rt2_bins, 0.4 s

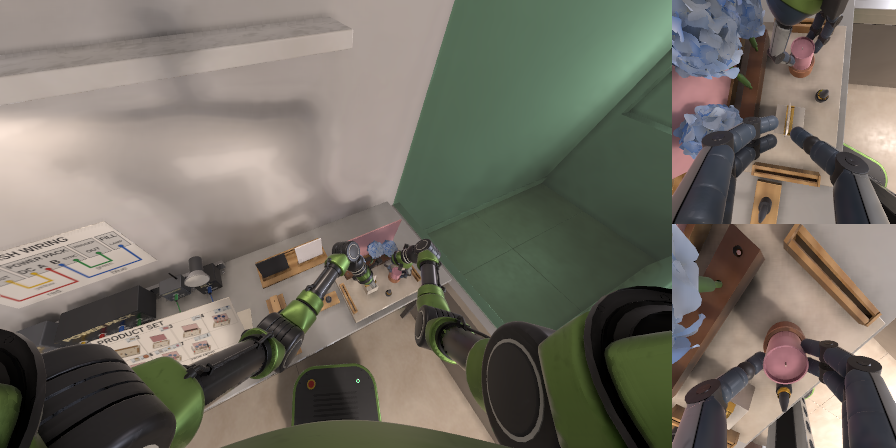R 537 -313 863, -2 0 -100, -39 -92 1, 35, tips 0 -26 145, 12 26 146, -12 26 146. L 486 -168 949, 27 -34 -90, -90 -41 -12, 13, tips 0 16 146, 12 -15 146, -12 -14 146. Base. Camera 108 -7 1830, 60 -4 -80, -6 -100 0

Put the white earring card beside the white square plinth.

0 128 128 128 128 128 128 179 128 112 132 128 142 132 128 143 132 128 128 128 128 128 128 209 128 132 128 128 123 128 128 124 128 128 128 128
